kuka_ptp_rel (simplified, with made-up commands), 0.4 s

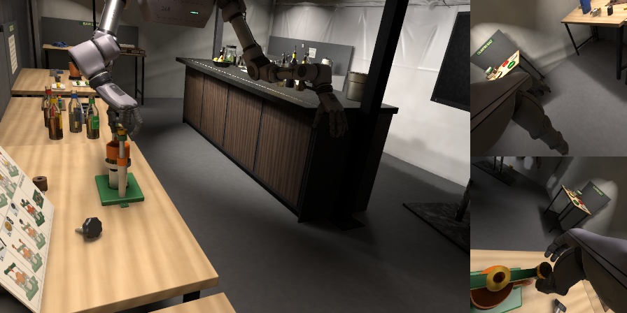R joints 21 18 86 47 -85 -52, 548 -308 236, 0 -1 -100, 58 81 0, 45, tips 16 16 125, 23 76 125, 5 76 125, -11 40 66, -27 38 59. L joints 21 21 79 22 -64 -4, 592 425 232, 0 0 -100, -100 0 0, 96, tips 15 12 123, 26 -105 124, 5 -106 125, -16 -106 122, -40 -102 103. Torso joints 664. Base. Camera 1541 -477 548, -82 46 -35, 45 89 11

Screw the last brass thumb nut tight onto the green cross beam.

R: PTP_REL {A1 2.17, A2 0.58, A3 -3.25, A4 3.19, A5 -3.62, A6 -7.46}
R: GRIP(43.4)
R: SET_thumb({thumb_x -2.5, thumb_y -0.7, thumb_z -0.1})
L: PTP_REL {A1 -0.05, A2 0.06, A3 0.05, A4 0.04, A5 -0.01, A6 0.01}
